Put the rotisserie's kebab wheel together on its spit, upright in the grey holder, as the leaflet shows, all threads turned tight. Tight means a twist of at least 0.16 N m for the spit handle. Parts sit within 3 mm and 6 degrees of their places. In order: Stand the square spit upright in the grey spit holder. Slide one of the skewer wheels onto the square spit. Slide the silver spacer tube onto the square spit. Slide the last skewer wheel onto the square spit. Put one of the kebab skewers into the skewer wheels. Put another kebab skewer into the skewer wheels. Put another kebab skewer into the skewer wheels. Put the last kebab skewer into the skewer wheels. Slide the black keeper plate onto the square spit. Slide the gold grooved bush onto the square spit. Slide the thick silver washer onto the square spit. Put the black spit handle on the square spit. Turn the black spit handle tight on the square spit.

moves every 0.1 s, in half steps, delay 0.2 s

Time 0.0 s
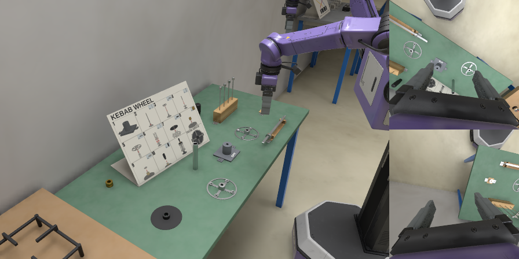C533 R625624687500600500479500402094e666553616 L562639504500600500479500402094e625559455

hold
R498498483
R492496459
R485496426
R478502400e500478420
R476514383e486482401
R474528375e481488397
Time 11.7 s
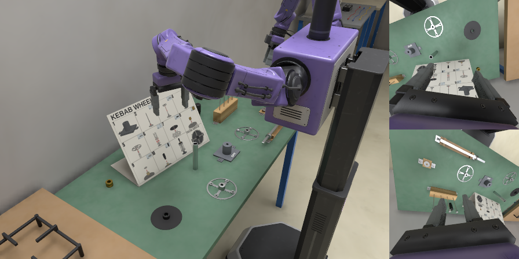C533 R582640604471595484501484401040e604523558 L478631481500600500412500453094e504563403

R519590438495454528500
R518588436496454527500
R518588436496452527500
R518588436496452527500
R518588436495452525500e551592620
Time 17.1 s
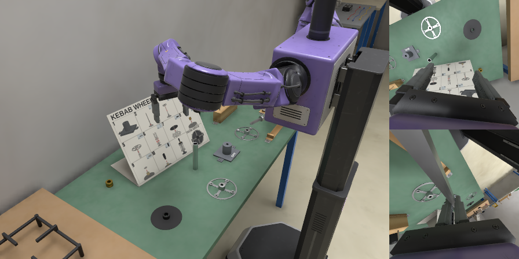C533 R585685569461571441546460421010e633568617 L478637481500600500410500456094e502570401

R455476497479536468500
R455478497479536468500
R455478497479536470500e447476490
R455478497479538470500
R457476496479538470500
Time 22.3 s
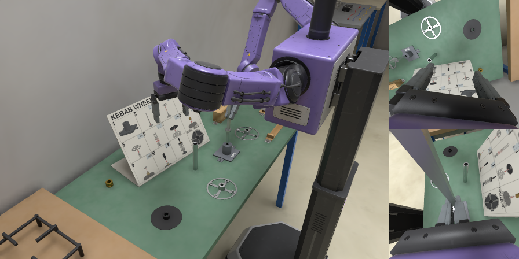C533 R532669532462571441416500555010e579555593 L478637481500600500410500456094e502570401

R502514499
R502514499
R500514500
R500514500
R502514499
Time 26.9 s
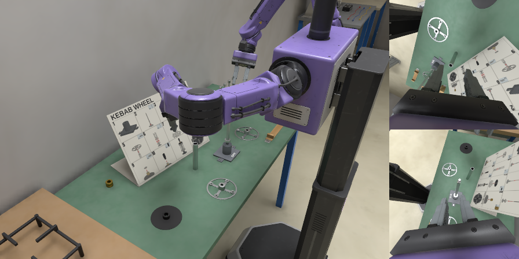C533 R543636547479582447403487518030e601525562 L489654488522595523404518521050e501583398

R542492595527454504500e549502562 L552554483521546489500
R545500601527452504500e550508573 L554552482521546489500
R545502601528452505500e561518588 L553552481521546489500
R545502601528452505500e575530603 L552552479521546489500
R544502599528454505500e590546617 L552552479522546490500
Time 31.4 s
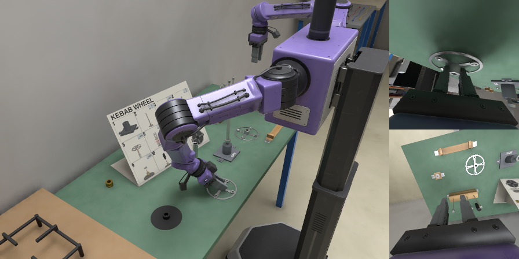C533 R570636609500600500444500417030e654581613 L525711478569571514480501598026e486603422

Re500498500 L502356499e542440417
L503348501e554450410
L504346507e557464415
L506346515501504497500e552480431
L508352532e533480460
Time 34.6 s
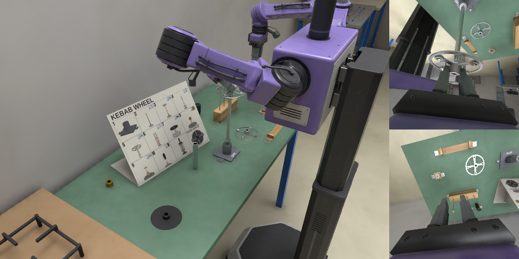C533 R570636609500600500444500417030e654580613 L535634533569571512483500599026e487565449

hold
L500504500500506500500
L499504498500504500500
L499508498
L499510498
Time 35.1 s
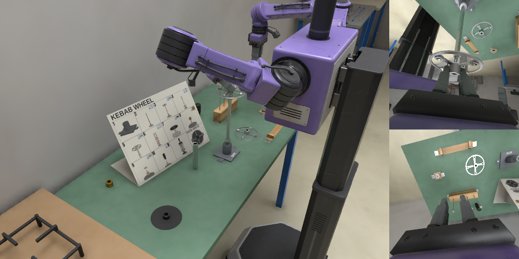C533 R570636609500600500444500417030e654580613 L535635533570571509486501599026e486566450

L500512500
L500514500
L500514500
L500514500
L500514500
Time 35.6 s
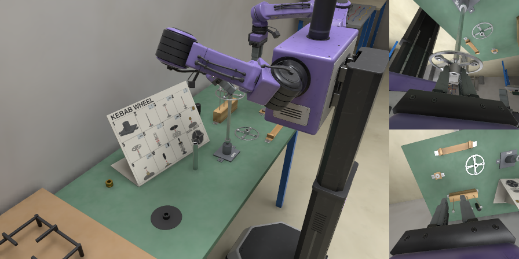C533 R570636609500600500444500417030e654580613 L535637533570571508487501599026e486567451

L499514498
L499514498
L500514500
L500514500
L500514500
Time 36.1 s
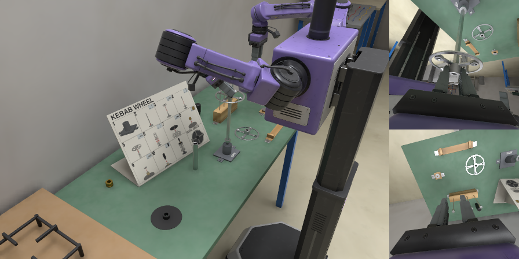C533 R570636609500600500444500417030e654580613 L534640533570571508487501599026e486568452

L500512500
hold
hold
hold
hold
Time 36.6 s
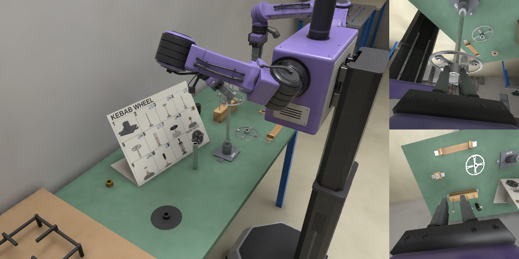C533 R570636609500600500444500417030e654580613 L535642533570571508487501599026e485569452

L499528498
L499558498
L499588498
R500500500 L500604500
L500612500
L500618500
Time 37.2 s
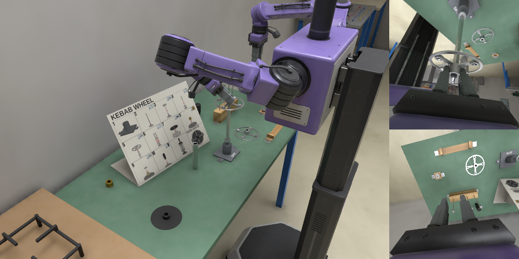C533 R570636609500600500444500417030e654580613 L534649533570571508488501599026e485572454

L501618497
L501618497
L499618498
L500612500
L499594498
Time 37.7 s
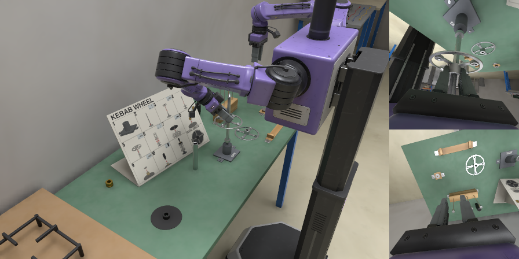C533 R570636609500600500444500417030e654581613 L535671533570570508488501599026e483585461

L499574498
L499554498
L499538498
L497524499
hold
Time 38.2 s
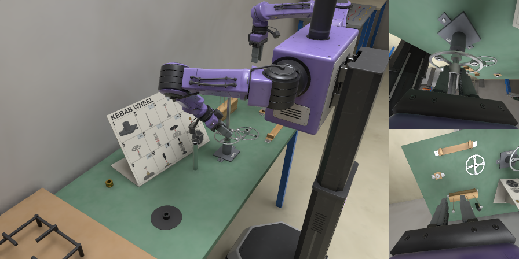C533 R571636610500600500444500417030e654581613 L535689533570570509487501599026e484596465

hold
hold
hold
hold
L498500501500500500500
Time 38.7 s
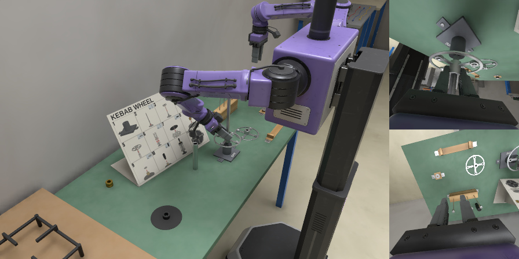C533 R571636609500600500444500417030e654581613 L535692533571570509487500599026e484598466

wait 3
L500500500500500500520
hold
L500500500
hold
L490494498499500503500
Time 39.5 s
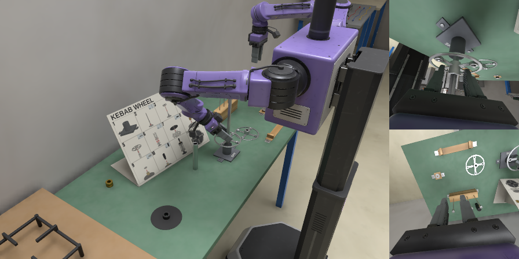C533 R570636610500600500444500417030e654581613 L535692533571570509487500599046e484599466

L468486495
L440474489499500503503
L417466481
L405462467500498500500
L398456446500494500500
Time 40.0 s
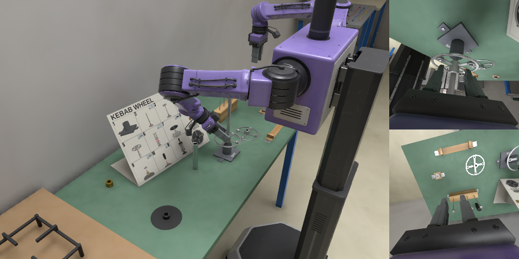C533 R571636610500600500444500417030e654581613 L529690532570571509487501599049e484597464

L393448428500488500500
L398432419500484500500
L401420417500480500500
L406410418500478500500
L407408420500476500500
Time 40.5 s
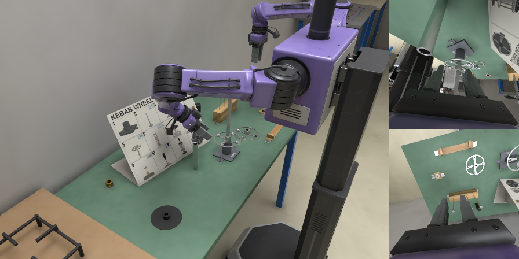C533 R570636610500600500444500417030e654581613 L510680521569571513481500598049e481590450

L404416418499474498500
L408448422499474498500
L422508435499474498500
L442560451500476500500
L467584472500482500500
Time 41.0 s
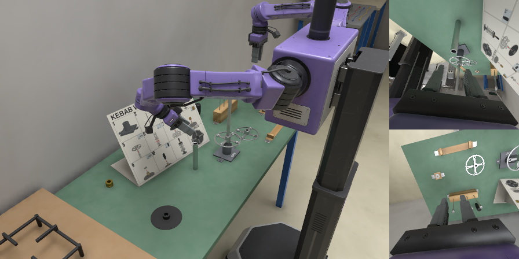C533 R571636609500600500444500417030e654581613 L492665506566571525465500594049e484582429

L482578487500488500500e495542503
L493552495
hold
hold
hold
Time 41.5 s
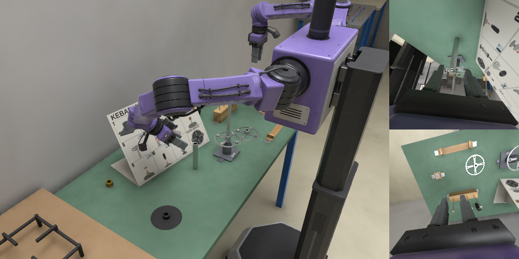C533 R570636610500600500444500417030e654580613 L486678502563571531456500590049e484588426

L500500500500498500500
hold
hold
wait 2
L515520508
L531540515
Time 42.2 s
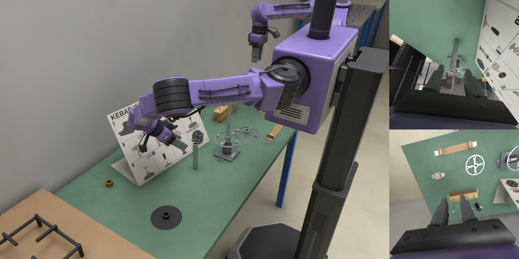C533 R570636609500600500444500417030e654580613 L486678502563571532455500589049e484589426

L545560521
L549566524
L545562521
L539552518
L533544514
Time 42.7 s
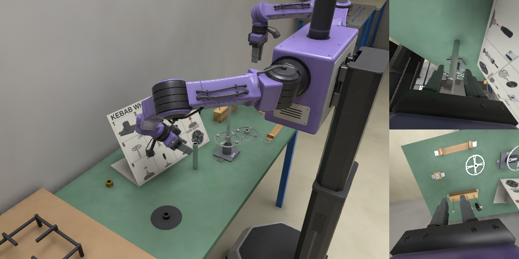C533 R570636609500600500444500417030e654580613 L492687505563571532455500589049e484592429

L528540514
L527540513
L524536512
L518526508
hold
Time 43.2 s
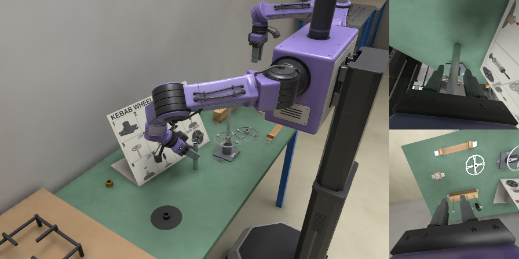C533 R570636609500600500444500417030e654580613 L498695508563571532455500589049e483596434

hold
hold
hold
L500500500500500500460
L500500500500500500460
L500500500500500500460
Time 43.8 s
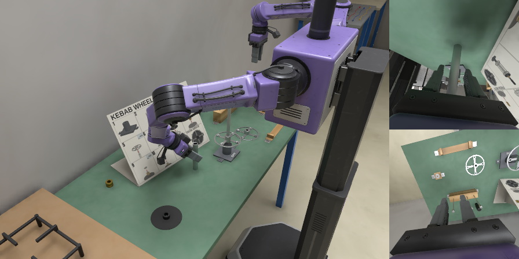C533 R570636609500600500444500417030e654580613 L500698508563571532455500589049e482598435

L500500500500500500479
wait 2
L500474500
L503444501
L511406508
L522382515
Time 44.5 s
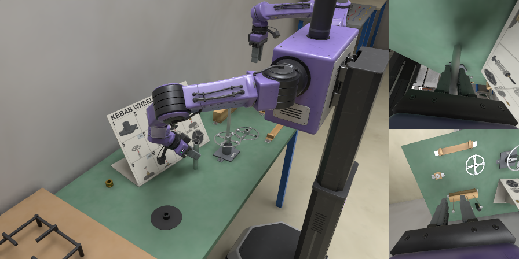C533 R570636609500600500444500417030e654580613 L500697508563571532455500589021e482598435

L536368524
L544362531
L548360535
L551360536
L551360536e518438486
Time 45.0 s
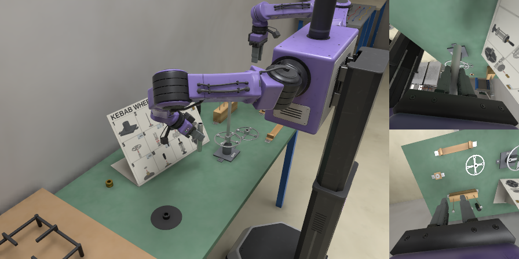C533 R570636609500600500444500417030e654580613 L505674512562571532454500589021e484585430

L553360535e518442488
L551360536
L550360534
L551360536
L553362535
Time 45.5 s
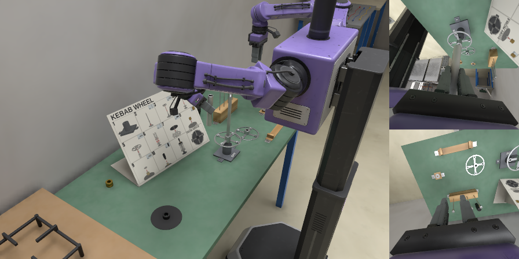C533 R570636609500600500444500417030e654580613 L514647519562571532455500589021e487573426

L557364538
L560372540
L572408550
L579450555
L567494548
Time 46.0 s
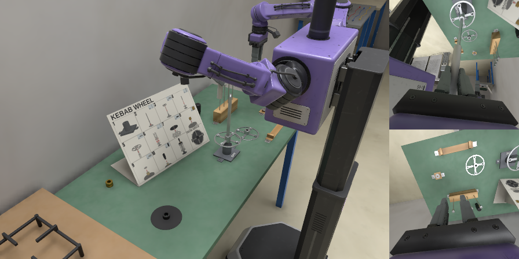C533 R570636609500600500444500417030e654580613 L525622526563571532455500589021e491561428

L546518535
L523522517
hold
hold
hold
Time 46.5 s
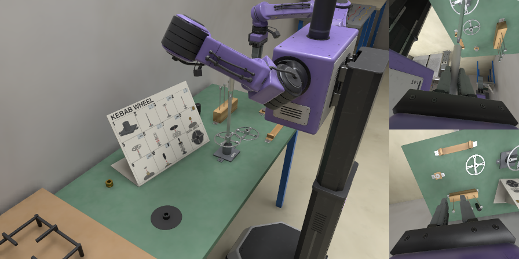C533 R570637610500600500444500417030e654580613 L535620534563571531455500589021e492556436

hold
hold
hold
hold
hold
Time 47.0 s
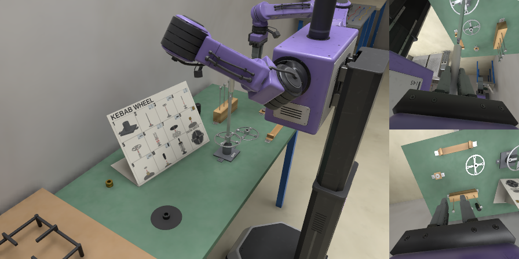C533 R570636610500600500444500417030e654580613 L535621534563571532455500589021e492556437

L499502498
L497506499
L496510497
L497512499
L497512499
L499512498
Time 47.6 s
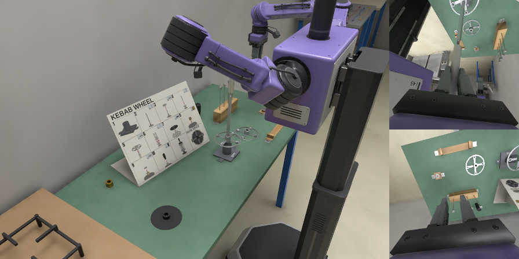C533 R570636609500600500444500417030e654581613 L535622534563571532455500589021e492556437

L499514498
L502514499
L500514500
L500514500
L500514500
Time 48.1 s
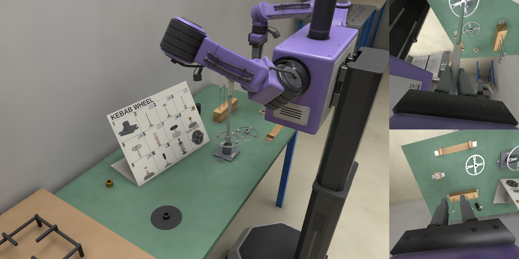C533 R570636609500600500444500417030e654581613 L534624534563571532455500589021e491557437

L500514500
L500514500
L499514498
L499512498
hold
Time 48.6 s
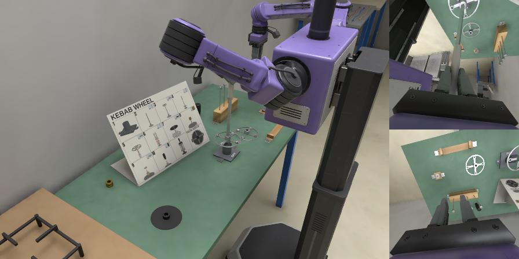C533 R570636609500600500444500417030e654580613 L534627534563571532455500589021e490558438

hold
hold
hold
L502530499
L500562500
L500594500
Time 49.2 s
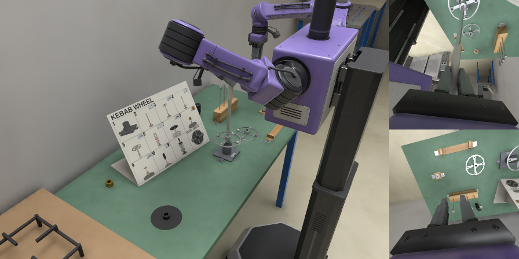C533 R570636609500600500444500417030e654580613 L534629534563571532455500589021e490559439

L500612500
L499622498
L499626498
L499628498
L499626498
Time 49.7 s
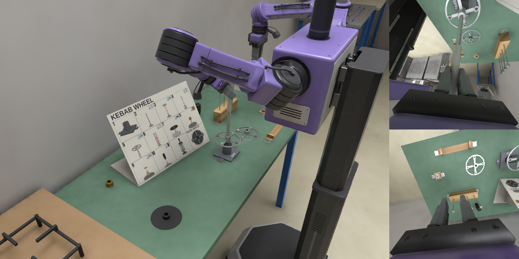C533 R570636609500600500444500417030e654581613 L535645534563571532455500589021e486566444

L499608498
L499588498
L499564498
L499546498
hold
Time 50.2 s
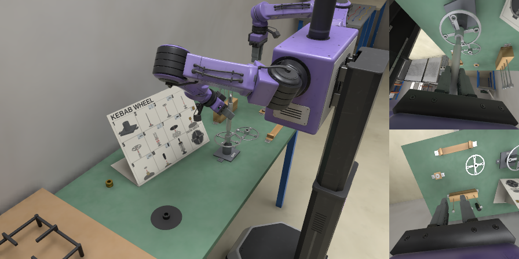C533 R570636610500600500444500417030e654581613 L535667534564570532455500589021e483578451

hold
hold
hold
hold
L500502500499500503520
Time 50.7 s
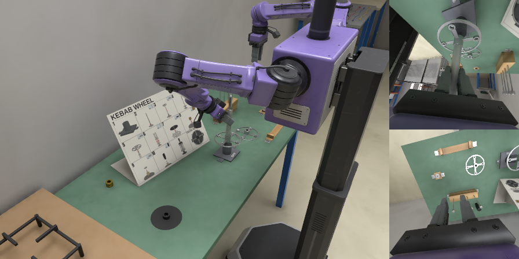C533 R570636609500600500444500417030e654581613 L535673534563570532455500589021e482582453

hold
hold
L500500500500500500500
R496500484500502500520 L487494493
R489500458500508500500e486480503 L466482482
R483516430500516500500e470476507 L444464471501502502500
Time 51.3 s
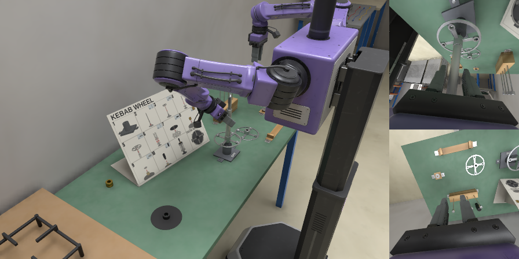C533 R570636609500600500444500417030e654580613 L534673534563571532455500589041e482582453

R478542412500524500500e458474511 L435446464499504503500
R477576410500532500500e444472514 L442418468499510507500
R480604420498536501500e436474516 L461390478499516512500
R484622432498538501500e425474517 L479366486500522518500
R486630440498538501500e410484519 L490352490501526522500
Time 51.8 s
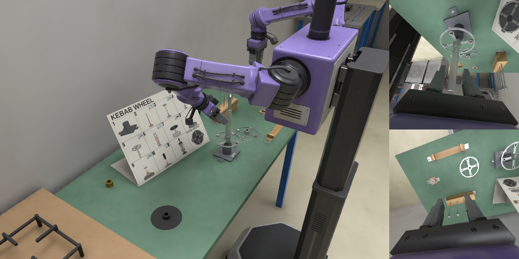C533 R567641598501600501435501424050e649576615 L526666529562572531456499590041e483578445

R487632441499538503500 L487356480502532524500
R487634441499538503500 L475370461502536529500
R486634440499538503500e381516511 L457400441501540531500e533452446
R486634440499538503500e375534508 L441432423500542534500
R485634442497538504500e377548503 L430462411500544534500
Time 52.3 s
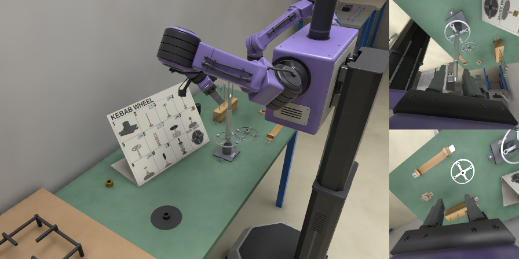C533 R564665586501600501418502443050e631571618 L521641525556580522472493596041e489562437

R486632444497536504500e383564497 L422482401500544534500
R488620452497532504500e401568494 L418494397500544534500
R493600465499526503500e428568493 L417498395500544534500
R496572480499518503500 L416500393501544536500
R499542489 L416500393499544537500
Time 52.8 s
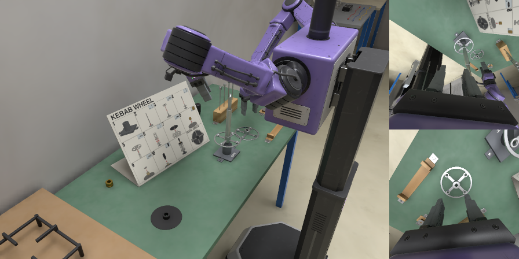C533 R562691576501600500407501464050e607580619 L509632509541591510501489599041e494559423

R500520496 L417502395499544537500
L415502396499544537500
L413502397498544535500
L414500399500544534500
L426508413499540532500e529600432
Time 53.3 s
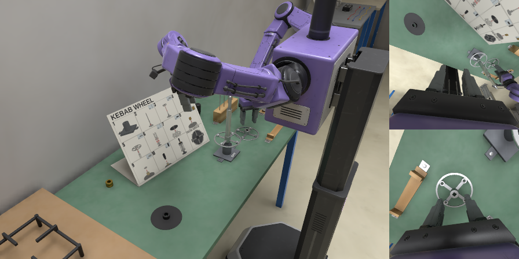C533 R561700573500600500404500471050e601586618 L492632489521598503531491595041e499567407

L444522434499532528500e522594452
L464528458497522520500
L480522479498512513500
L491512491
hold
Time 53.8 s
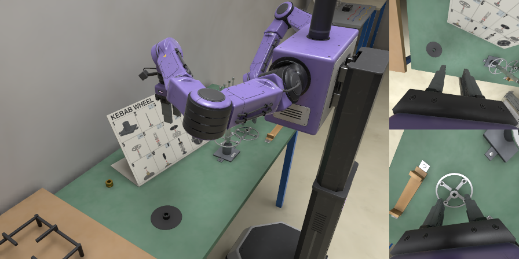C533 R561700573500600500404500471050e601586618 L479634474502600501554498584041e504583394

hold
hold
hold
hold
R500524500
R500546500
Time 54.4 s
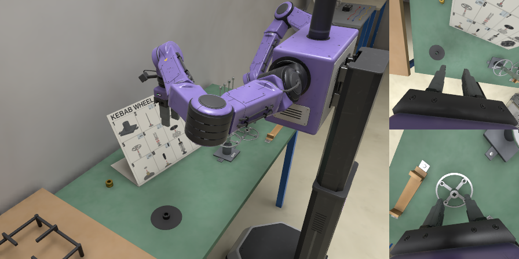C533 R561700573500600500404500471050e601586618 L478636473499600500556500583041e505585394

R500560500
R498560501
R498554501500500500500
R500548500
R500532500
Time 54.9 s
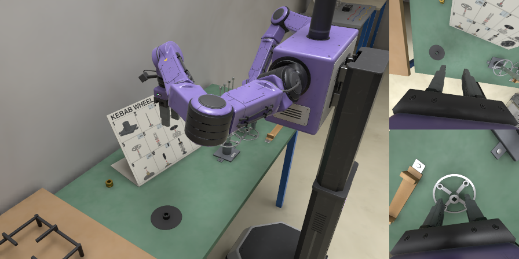C533 R561708573500600500404500471050e598591617 L478636473499600500556501583041e505585394

hold
R500508500
hold
hold
R500500500500500500460
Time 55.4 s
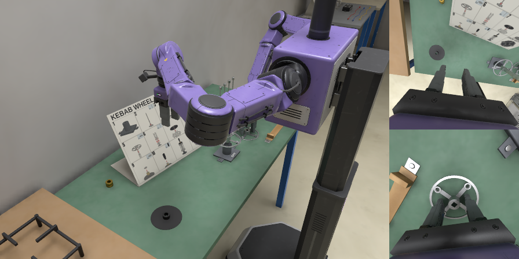C533 R561713573500600500404500471050e596595616 L478636473499600500556501583041e505585394

R500500500500500500460
R500498500500500500471
hold
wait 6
R500472500
R500442500e523462508
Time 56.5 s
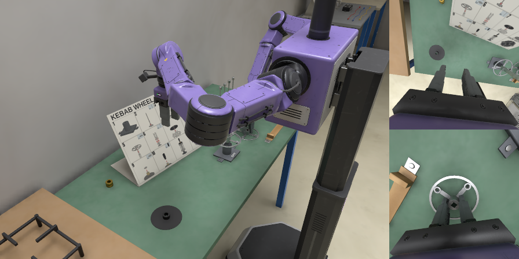C533 R561714573500600500404500471025e596595616 L478636473499600500556501583041e505585394

R499406498e536436512
R496380497e540420508
R482368496e538416503
R465362494e527414495
R448364492e510418485
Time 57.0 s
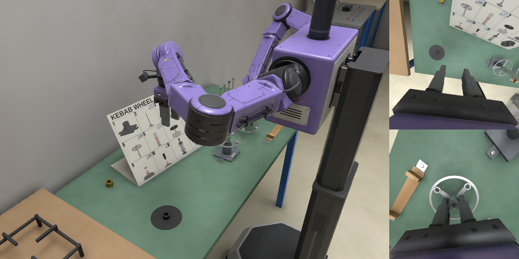C533 R561700573500600500404500471025e600588618 L478636473499600500556501583041e505585394

R435368489e499424480
R425370488e492430477
R423372487500502500500e489436474
R421372488e487436471
R421372488e484442470
